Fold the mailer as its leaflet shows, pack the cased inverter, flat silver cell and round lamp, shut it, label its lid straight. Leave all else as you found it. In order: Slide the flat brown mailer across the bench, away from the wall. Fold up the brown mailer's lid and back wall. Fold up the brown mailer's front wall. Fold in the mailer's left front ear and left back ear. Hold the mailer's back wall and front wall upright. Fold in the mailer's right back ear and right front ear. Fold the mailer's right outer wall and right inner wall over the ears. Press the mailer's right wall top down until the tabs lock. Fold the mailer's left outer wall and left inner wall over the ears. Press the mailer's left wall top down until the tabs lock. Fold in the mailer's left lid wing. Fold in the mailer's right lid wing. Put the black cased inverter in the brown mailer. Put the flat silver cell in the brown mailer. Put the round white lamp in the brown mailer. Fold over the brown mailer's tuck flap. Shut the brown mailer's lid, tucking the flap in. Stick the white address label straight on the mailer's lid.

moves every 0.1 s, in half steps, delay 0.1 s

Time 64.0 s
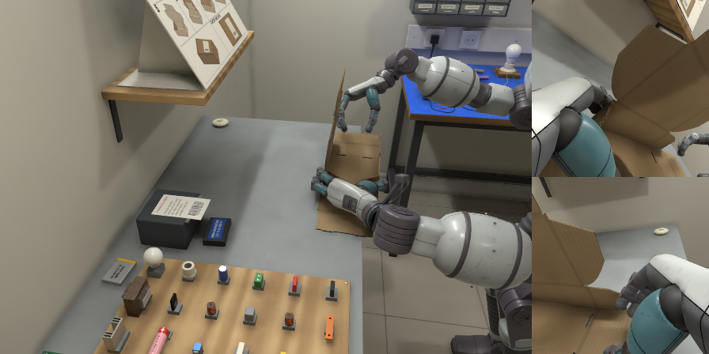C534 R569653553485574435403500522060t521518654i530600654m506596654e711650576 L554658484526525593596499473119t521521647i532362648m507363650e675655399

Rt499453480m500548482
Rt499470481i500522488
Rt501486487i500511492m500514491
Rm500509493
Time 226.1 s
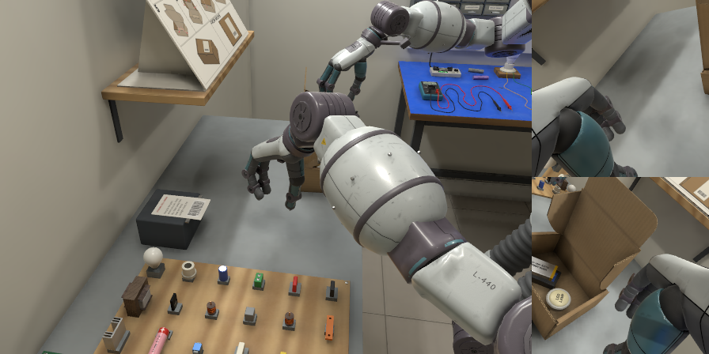C534 R553630556489599501405490470050t521523653i530593655m506593655e688602602 L505636436500600500575500434050t521477654i530406654m506407655e576606320

R450510540499520486500
hold
R502500501
hold
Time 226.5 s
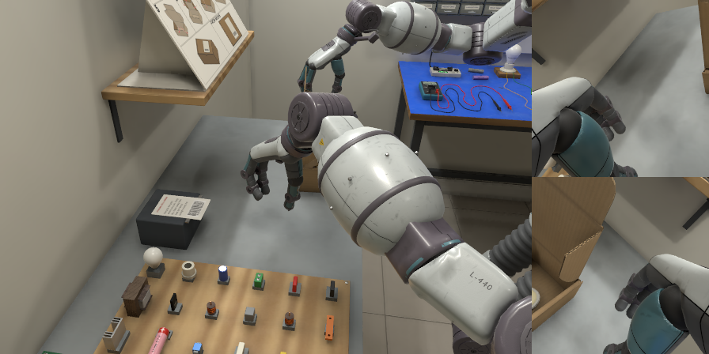C534 R543632565500600500401500485050t521523653i530593655m506593655e674607600 L504636436501600500575499434050t521477654i530406654m506407655e576606320

hold
R498502499
hold
R500502500
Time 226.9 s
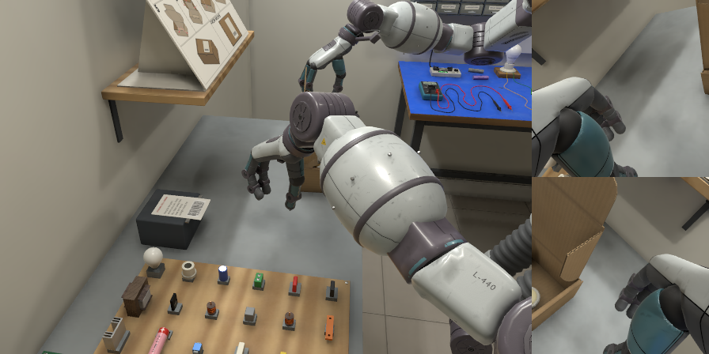C534 R543632565500600500401500484050t521523653i530593655m506593655e675607600 L505636436500600500575500434050t521477654i530406654m506407655e576606320

hold
hold
hold
hold
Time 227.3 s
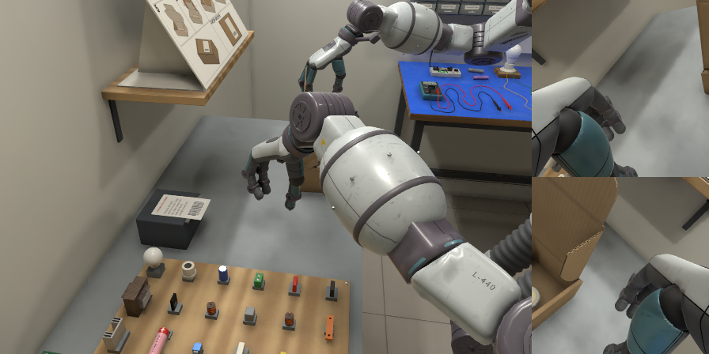C534 R543632565500600500401500484050t521523653i530593655m506593655e675607600 L505636436500600500575500434050t521477654i530406654m506407655e576606320

B499498501
B495493506
B490486512
B484478519
B480472524
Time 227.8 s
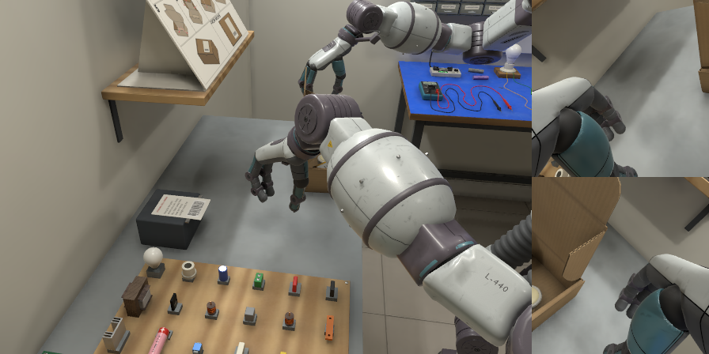C534 R544632564500600500402500481050t521523653i530593655m506593655e675607604 L510636435501600500577499437050t521477654i530406654m506407655e585606321

B477467528
B476465530
B475464531
B476466529
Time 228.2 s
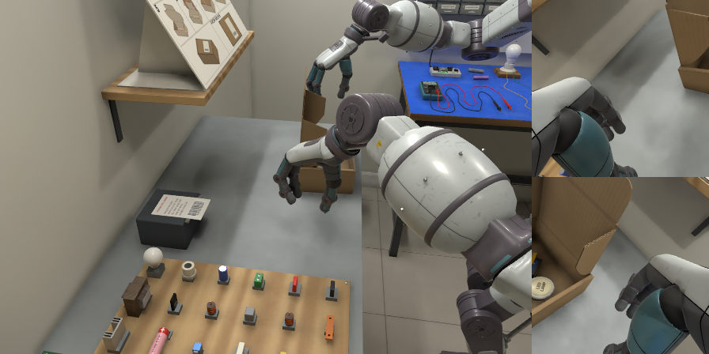C534 R549632565500600500403500474050t521523653i530593655m506593655e676607612 L524636433500600500582500442050t521477654i530406654m506407655e604606323

B478469527
B482474522
B486480517
B491488511
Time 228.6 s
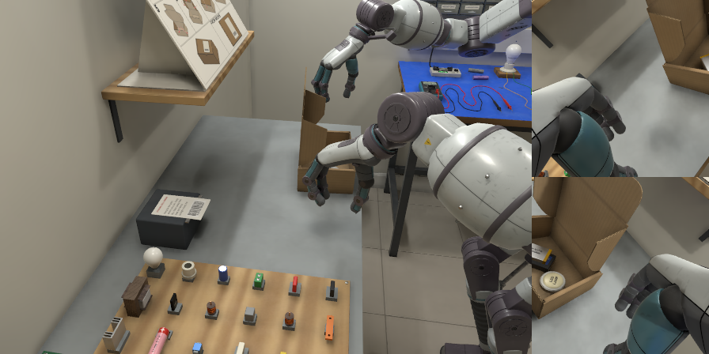C534 R554632565500600500406500467050t521523653i530593655m506593655e676607623 L539635432500600500586500449050t521477654i530406654m506407655e630606329

L495504497500500500500
hold
hold
hold
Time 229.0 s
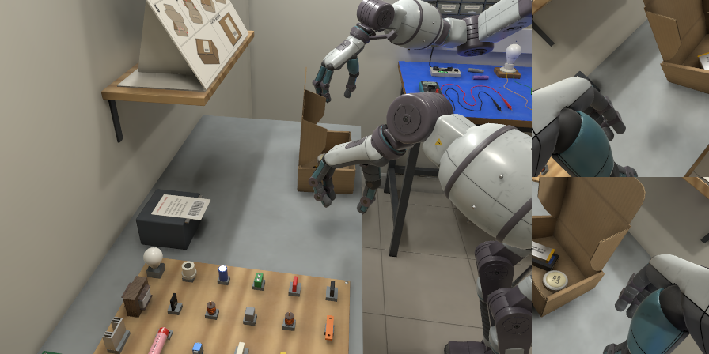C534 R554632564500600500406500466050t521523653i530593655m506593655e676607624 L540636431500600500586500450050t521477654i530406654m506407655e633606330

hold
R504494498m500499499 L499502506501500498500t500499500
R511466474499506506500t500504500i500496500m500496499 L476518528512504491500t500495500i500503500m500504500
R519436446499512513500i500498500m500498500 L451538550525510482500t500494500i500504500m500505500
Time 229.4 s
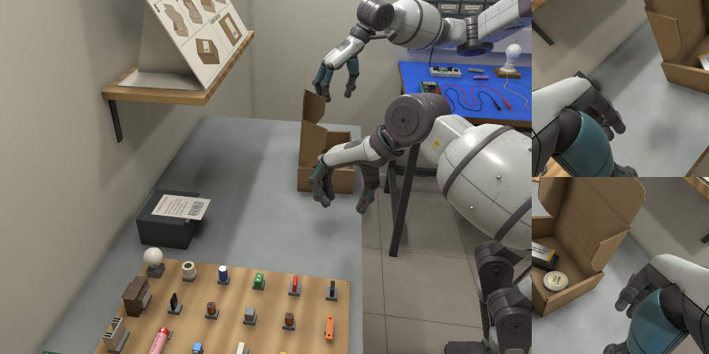C534 R555630563498600500405498467048t521523653i530592655m506591654e676607624 L539637433502600503586500449049t521476654i530407654m506407655e631608332

R521420431499516518500t501513498i500492499m500496499 L437548565531512479500i500504500m500505500
R517418426499516518500t500501500i500498500m499499500 L437546569532512478500t500495500i500504500m500505500
R509420424497516517500t500503500i500497500m500498500 L438544572532514478500t500495500i500504500m500505500
R499424420497514517500t500510499i500493499m500495500 L438544572531514476500t500495500i500504500m500505500
